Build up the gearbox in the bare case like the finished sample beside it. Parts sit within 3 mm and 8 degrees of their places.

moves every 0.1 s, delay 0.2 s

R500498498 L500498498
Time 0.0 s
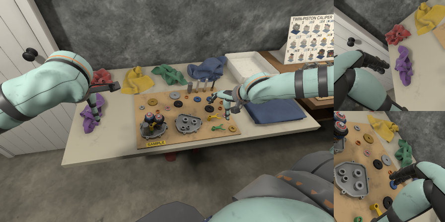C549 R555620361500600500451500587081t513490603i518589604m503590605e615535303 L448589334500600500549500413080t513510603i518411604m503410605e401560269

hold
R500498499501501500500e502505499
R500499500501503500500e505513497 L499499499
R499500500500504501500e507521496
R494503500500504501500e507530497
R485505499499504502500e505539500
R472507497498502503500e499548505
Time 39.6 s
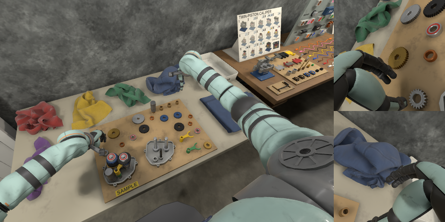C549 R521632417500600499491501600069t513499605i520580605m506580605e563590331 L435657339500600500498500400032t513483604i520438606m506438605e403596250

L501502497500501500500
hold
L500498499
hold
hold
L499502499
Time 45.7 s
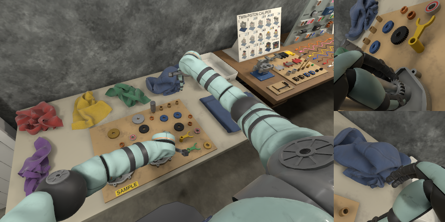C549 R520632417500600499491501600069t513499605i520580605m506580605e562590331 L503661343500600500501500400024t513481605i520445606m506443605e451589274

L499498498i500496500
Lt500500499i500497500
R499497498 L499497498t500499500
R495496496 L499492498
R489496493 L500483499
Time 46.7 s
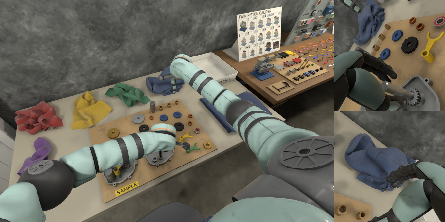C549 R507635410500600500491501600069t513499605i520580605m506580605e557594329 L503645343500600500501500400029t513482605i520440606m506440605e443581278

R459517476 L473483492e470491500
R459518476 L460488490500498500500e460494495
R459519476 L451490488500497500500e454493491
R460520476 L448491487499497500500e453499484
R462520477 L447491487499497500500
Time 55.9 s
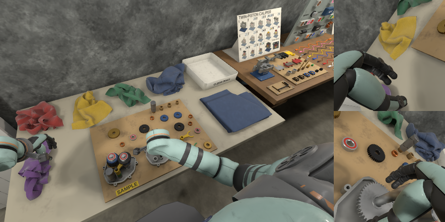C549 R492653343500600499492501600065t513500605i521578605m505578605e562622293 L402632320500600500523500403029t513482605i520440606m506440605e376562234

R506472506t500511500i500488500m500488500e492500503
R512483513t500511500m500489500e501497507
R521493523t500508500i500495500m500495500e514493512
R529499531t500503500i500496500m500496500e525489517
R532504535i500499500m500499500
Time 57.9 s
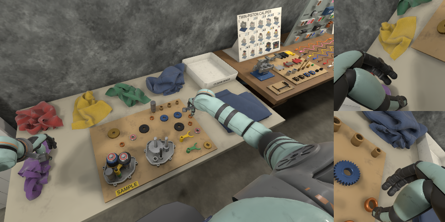C549 R536659393500600499491501600029t513518604i520560605m505560605e582605311 L402632320500600500523500403029t513482605i520440606m506440605e376562234

hold
hold
hold
R499498498
hold
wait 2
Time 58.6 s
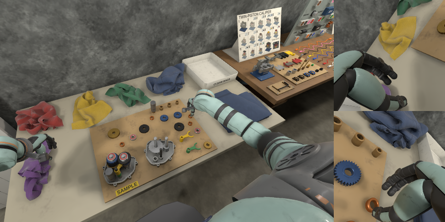C549 R535659393500600499491501600029t513518604i520560605m505560605e582605310 L402632320500600500523500403029t513482605i520440606m506440605e376562234

R500502499
R501506499t500503500i500497500m500498500
R501511499t500505500i500495500m500495500
R501514499i500495500
R500512499t500504500i500495500m500495500
R500508499t500504500i500495500m500495500
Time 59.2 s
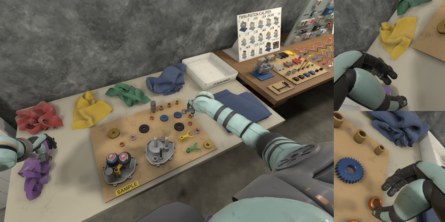C549 R536664393500600499491501600023t513521604i520557605m505557605e581606310 L402632320500600500523500403029t513482605i520440606m506440605e376562234

Rt500499500i500495500m500498500
R500500499t500501500i500499500m500499500
Rt500506498i499499499m500498499
Rt501512497i499497499m500496498
Rt501514496i499495498m500495498
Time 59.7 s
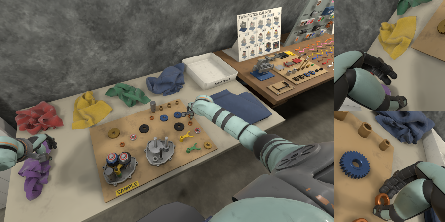C549 R535667393500600500491500600019t513522605i520552606m505554605e580607310 L402632320500600500523500403029t513482605i520440606m506440605e376562234

Rt501512497
R501498499m499494498
R501493499
R499486497
R491480489
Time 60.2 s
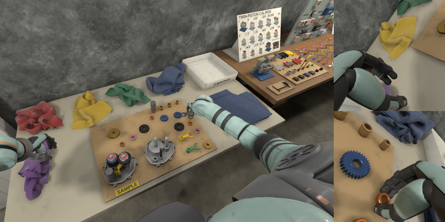C549 R536667393500600499491501600017t513524604i520552605m505554605e580607310 L402632320500600500523500403029t513482605i520440606m506440605e376562234

R483477480
R476474472500499500500
R471473467
R468474464500499500500e493508492
R467476463500498500500
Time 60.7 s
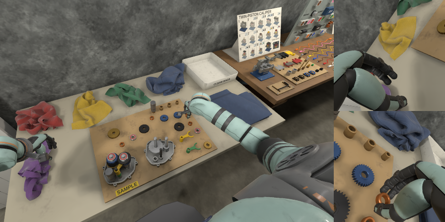C549 R527655383500600500490500599016t513524604i520552605m505554605e581610305 L402632320500600500523500403029t513482605i520440606m506440605e376562234

R467477463
R466478462499499500500
R466479462499498500500
R466481462
R467484463500499500500e471512490
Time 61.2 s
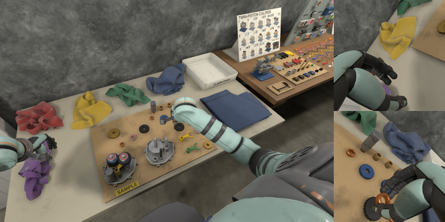C549 R509643363500600500488500599016t513524604i520552605m505554605e572617300 L402632320500600500523500403029t513482605i520440606m506440605e376562234

R471487467500499500500e473510491
R480494477
R490500487
R496500494
R499500497
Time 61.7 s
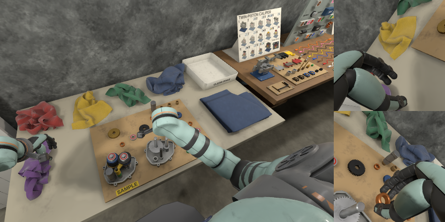C549 R494637347500600500486500599016t513524604i520552605m505554605e561622295 L402632320500600500523500403029t513482605i520440606m506440605e377562234

hold
Rt500512497
hold
hold
hold
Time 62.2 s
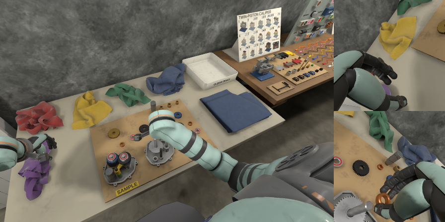C549 R493638345500600500486500599016t513524604i520552605m505554605e560622294 L402632320500600500523500403029t513482605i520440606m506440605e376562234

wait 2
R501499500
hold
R501499499
hold
R500499498
R498500494
R496502491
R497503492
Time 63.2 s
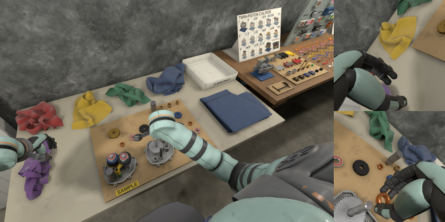C549 R493638345500600500486500599016t513524604i520552605m505554605e560622294 L402632320500600500523500403029t513482605i520440606m506440605e377562234

R498504495
R499506498
R501509500
R502516500
R501522499e510497504
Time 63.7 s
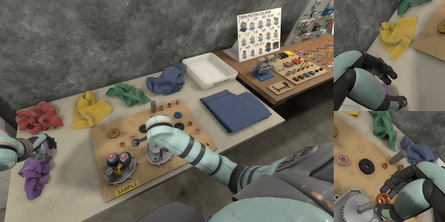C549 R492641343500600500486500599016t513524604i520552605m505554605e561623292 L402632320500600500523500403029t513482605i520440606m506440605e377562234

R501526499
R501527499
R501522499
R501514499t499508498i499496499m500495498
R501507499t500503500i500499500m500498500
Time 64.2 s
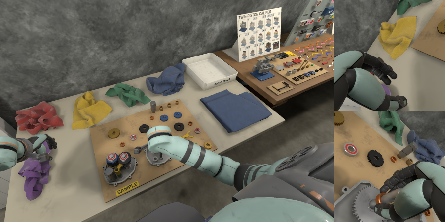C549 R492655342500600500486500599016t513524604i520552605m505554605e565622293 L402632320500600500523500403029t513482605i520440606m506440605e376562234

Rt500499500i500501500m500501500
Rt500499500i500501500
R501500500t500498500i500502500m500502500
Rt500497500i500502500m500503500
Rt500497500i500503500m500503500
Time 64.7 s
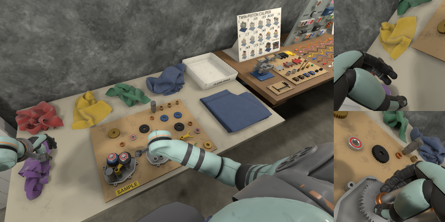C549 R492658343500600500486500599019t512523605i520554605m505555605e566622293 L402632320500600500523500403029t513482605i520440606m506440605e377562234

R501498499t500497500m500503500
R501493499t500496500
R500486500t500498500i500501500
R500474500t501500500i500501500e496500503
R501464499t500499500i500503500m500502500e492500503
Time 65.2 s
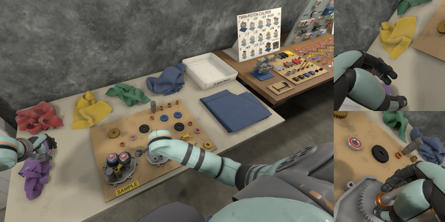C549 R492657342500600500486500599026t512519604i520557605m505559605e565622293 L402632320500600500523500403029t513482605i520440606m506440605e377562234

R501463499
R502468501m501501500
R509478507
R518489515500501499500
R528499523500503500500e519493510
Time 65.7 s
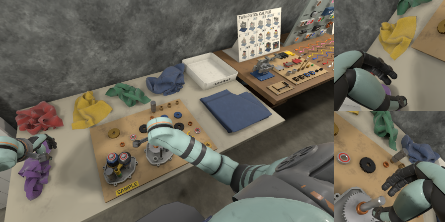C549 R493640343500600500486500599029t513519604i520560605m505560605e561622293 L402632320500600500523500403029t513482605i520440606m506440605e377562234

R534506529500505500500e527490511
R537510531500505500500e528488510
R537513531500505500500e527488508
R536514530501505500500e524488507
R535515530501505500500e521489507
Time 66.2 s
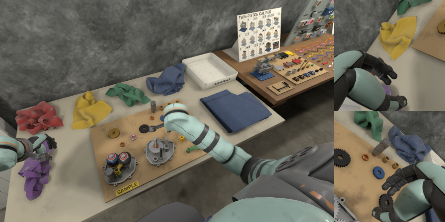C549 R509642358500600499493501600029t513518604i520560605m506560605e574617298 L402632320500600500523500403029t513482605i520440606m506440605e376562234

R535518530501505500500e517489507
R534519529501505500500e514490506
R531519525500504500500e510491506
R526518521500503500500e506493506
R517514514501502500500
